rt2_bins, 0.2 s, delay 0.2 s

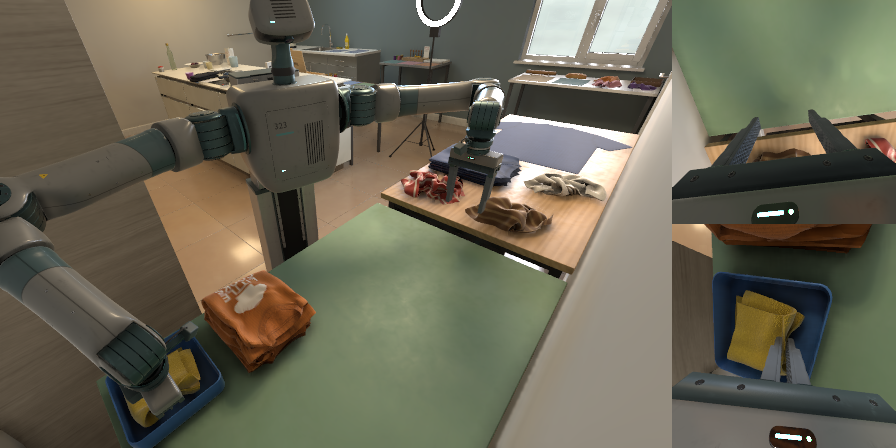R 456 -509 32, -30 -8 -95, 92 25 -31, 9. L 433 383 204, 0 1 -100, -97 -26 0, 90. Base. Camera 936 -346 699, -72 40 -57, 51 86 -4

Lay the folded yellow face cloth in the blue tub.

0 129 129 128 127 126 128 199 128 128 128 128 128 128 76 128 128 128
